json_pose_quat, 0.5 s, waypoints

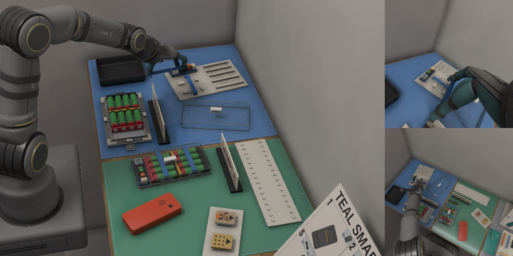R 432 333 106, -3 34 -94, 98 18 3, 80, tips 13 -8 104, 17 80 107, 3 89 105. Base. Camera 223 -973 1043, 16 74 -66, 98 -21 1
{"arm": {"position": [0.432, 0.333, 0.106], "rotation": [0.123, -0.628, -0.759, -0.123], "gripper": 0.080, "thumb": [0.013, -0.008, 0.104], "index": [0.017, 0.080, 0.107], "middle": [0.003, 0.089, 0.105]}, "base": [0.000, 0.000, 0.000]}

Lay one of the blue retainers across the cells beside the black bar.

{"arm": {"position": [0.322, 0.316, 0.080], "rotation": [0.110, -0.660, -0.730, -0.137], "gripper": 0.064, "thumb": [0.012, -0.001, 0.106], "middle": [0.003, 0.082, 0.106]}}
